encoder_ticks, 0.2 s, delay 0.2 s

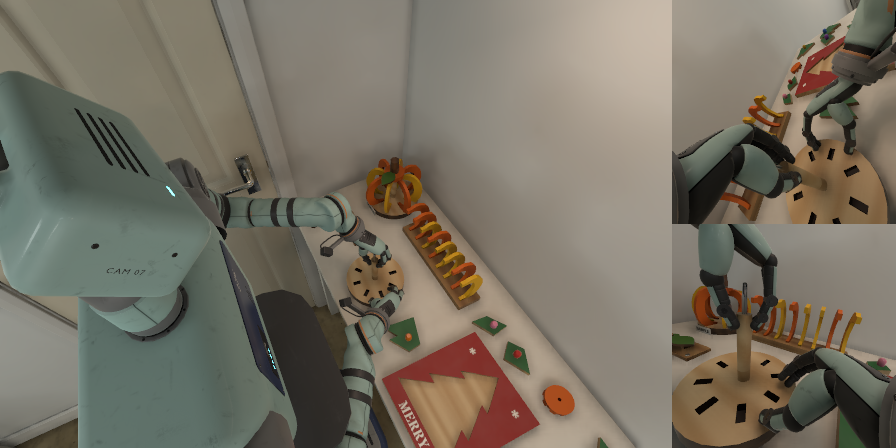R joints 7 -1 -53 77 -15 -36 92, 336 138 34, 7 62 -78, 99 2 11, 41, tips 13 13 105, 18 66 105, 3 67 105. L joints -1 37 -23 118 55 -73 16, 345 198 111, 0 1 -100, -79 61 0, 11, tips 14 -29 104, 19 -51 105, 5 -53 105. Torso joints 416. Base. Camera 132 -233 936, 17 57 -80, 91 -41 -10
2131,2034,1443,2929,1882,1643,3091,41,13,13,105,18,66,105,3,67,105,2035,2469,1784,3392,2676,1222,2234,11,14,-29,104,19,-51,105,5,-53,105,416,0,0,2048

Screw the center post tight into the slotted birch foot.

2130,2031,1444,2916,1872,1649,3093,44,7,9,105,18,66,105,3,65,105,2247,2585,1660,3197,3227,1128,1597,0,13,-40,101,20,-49,104,5,-47,103,415,0,0,2048
